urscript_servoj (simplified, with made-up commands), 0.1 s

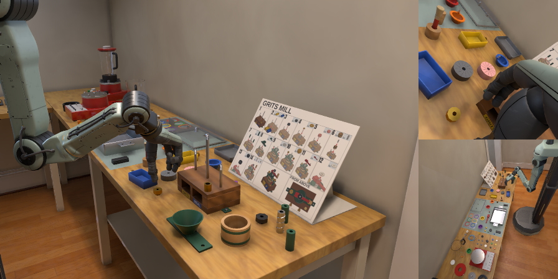R joints 44 -3 124 35 -104 -58, 415 -158 877, 0 -1 -100, 89 46 -1, 67, tips 20 14 149, 31 101 150, 8 100 150, -13 49 79. Torso joints 662. Base. Camera -6 -1072 1327, 51 79 -33, 84 -54 0
servoj([0.7725, -0.0599, 2.1605, 0.6175, -1.8066, -1.0092])
rq_move(106)
set_thumb([0.020, 0.014, 0.149])
set_index([0.031, 0.101, 0.150])
set_middle([0.008, 0.100, 0.150])
set_ring([-0.013, 0.049, 0.079])
set_torso([0.662])
set_base([0.000, 0.000, 0.0000])

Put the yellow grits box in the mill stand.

servoj([0.6304, -0.0226, 2.1234, 0.6376, -1.8239, -1.0146])
rq_move(110)
set_thumb([0.019, 0.013, 0.149])
set_index([0.031, 0.100, 0.150])
set_middle([0.008, 0.099, 0.150])
set_ring([-0.014, 0.049, 0.080])
set_base([0.000, 0.000, -0.0004])
